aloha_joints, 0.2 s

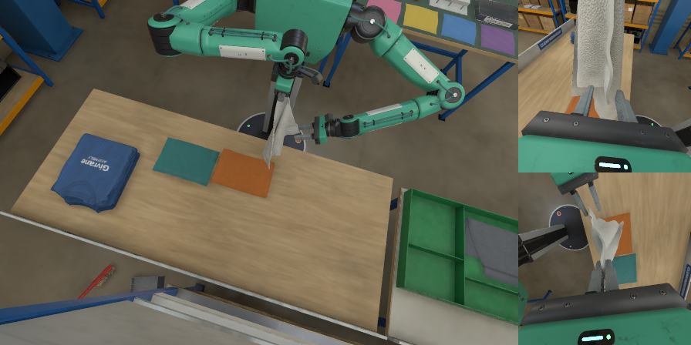R joints 102 16 -80 109 105 -99 6, 440 28 1385, 0 0 -100, 100 0 0, 4. L joints 49 70 -81 129 110 -20 -63, 413 130 1156, 18 -88 -44, -98 -14 -11, 38. Torso joints 891. Base. Camera 1034 64 2123, -38 -4 -93, -28 96 8
[0.848, 1.215, -1.420, 2.249, 1.916, -0.341, -1.104, 0.34, 1.773, 0.272, -1.392, 1.904, 1.832, -1.723, 0.099, 0.03, 0.891, 0.000, 0.000, 0.000]

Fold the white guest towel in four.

[0.845, 1.216, -1.422, 2.253, 1.912, -0.337, -1.103, 0.14, 1.773, 0.272, -1.391, 1.904, 1.833, -1.723, 0.099, 0.05, 0.891, 0.000, 0.000, 0.000]
